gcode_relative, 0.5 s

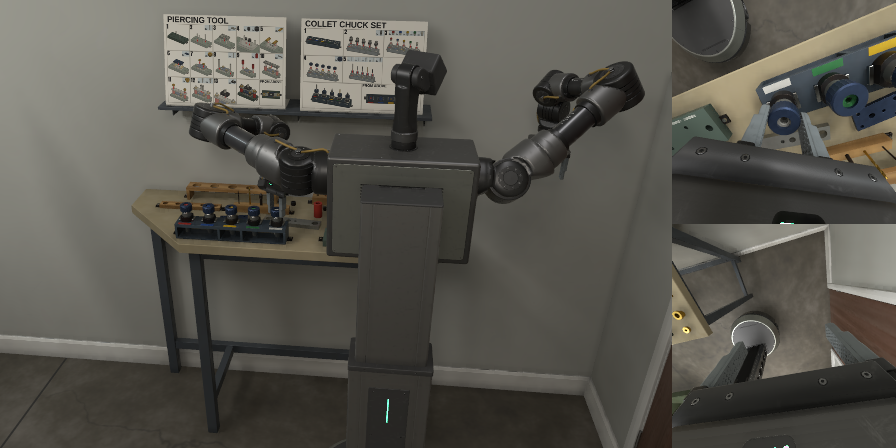R 452 -443 289, 0 0 -100, 0 -100 0, 110. L 456 398 106, 0 0 -100, 55 84 0, 40. Base. Camera -1379 35 1032, 88 8 -46, 10 -100 1

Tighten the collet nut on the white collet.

T2 G91 G1 X0.0 Y0.0 Z0.0 A-0.1 B0.5 C-59.0 S30.5
